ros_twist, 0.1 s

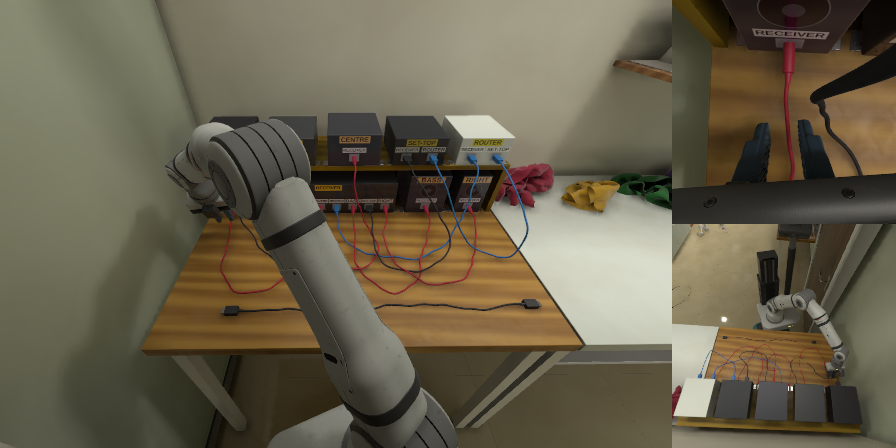R 703 196 842, 36 -14 -92, -23 -97 5, 24. Base. Head -21 41. Camera 2 120 1359, 70 -27 -66, -36 -93 0

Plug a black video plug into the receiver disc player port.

twist: {linear: {x: -0.165, y: 0.071, z: 0.057}, angular: {x: 0.09, y: -0.02, z: 0.66}}
gripper: {position: 0.033}
cmd_vel: {linear: {x: 0.000, y: 0.000}, angular: {z: 0.00}}
head: {pan: 0.00, tilt: 0.00}
